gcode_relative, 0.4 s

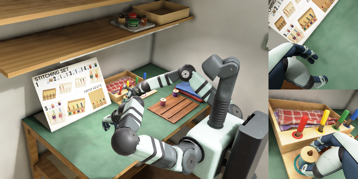R 674 -120 39, 40 26 -88, 54 -84 0, 32, tips 12 16 105, 20 60 106, 5 60 106, -9 36 47. L 438 241 130, 0 0 -100, -100 -1 0, 40, tips 12 -14 104, 20 -66 105, 6 -66 105, -8 -34 56. Base. Camera -282 959 976, 55 -66 -51, -74 -67 7

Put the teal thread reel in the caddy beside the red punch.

T1 G91 G1 X-4.4 Y-3.5 Z8.2 A0.0 B0.0 C0.0 S39.9
T1 M100 (thumb) -0.1 -4.8 0.1
T1 M100 (index) 0.2 4.7 0.2
T1 M100 (middle) 0.0 4.7 0.2
T2 G91 G1 X0.0 Y0.0 Z0.0 A0.0 B0.0 C0.0 S39.7
